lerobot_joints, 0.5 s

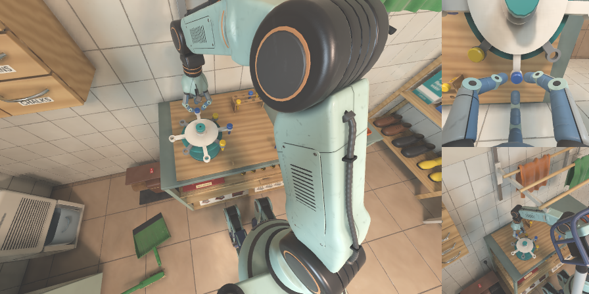R joints -19 22 80 -2 66 -41, 513 177 154, 1 5 -100, 51 86 5, 33, tips 0 -24 146, 22 12 146, -21 12 146. Torso joints 124. Base. Camera 53 194 596, 48 -12 -87, -25 -97 0
{"j1.pos": -18.6, "j2.pos": 21.6, "j3.pos": 79.5, "j4.pos": -1.7, "j5.pos": 65.9, "j6.pos": -40.7, "grip.pos": 23, "thumb_x.pos": 0.0, "thumb_y.pos": -23.7, "thumb_z.pos": 145.9, "index_x.pos": 21.7, "index_y.pos": 12.5, "index_z.pos": 146.1, "middle_x.pos": -21.4, "middle_y.pos": 12.4, "middle_z.pos": 145.9, "t1.pos": 124.0, "forward.pos": 0.0, "left.pos": 0.0, "turn_left.pos": 0.0}

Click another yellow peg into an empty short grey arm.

{"j1.pos": -8.7, "j2.pos": 22.4, "j3.pos": 75.9, "j4.pos": -0.5, "j5.pos": 69.3, "j6.pos": -56.2, "grip.pos": 24, "thumb_x.pos": 0.0, "thumb_y.pos": -25.4, "thumb_z.pos": 146.8, "index_x.pos": 22.2, "index_y.pos": 12.0, "index_z.pos": 146.0, "middle_x.pos": -21.8, "middle_y.pos": 12.6, "middle_z.pos": 146.9, "t1.pos": 124.0, "forward.pos": -0.1, "left.pos": 0.0, "turn_left.pos": 0.0}
